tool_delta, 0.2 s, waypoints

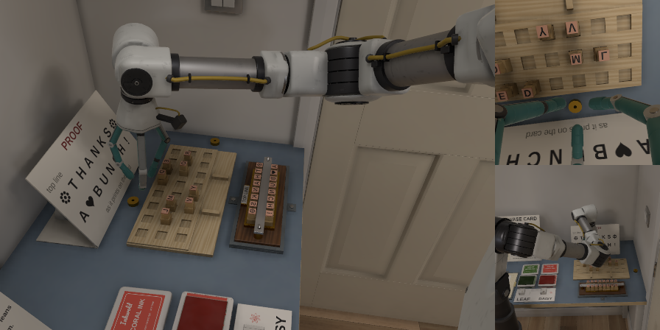R -199 600 666, -9 100 2, -69 -5 -72, 34, tips 0 -24 200, 20 12 199, -20 12 200. Base. Camera 691, 3 64 77, 100 -5 0

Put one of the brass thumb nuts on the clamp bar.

R473511531498498488499t500500500i500500500m500500500 B500500500
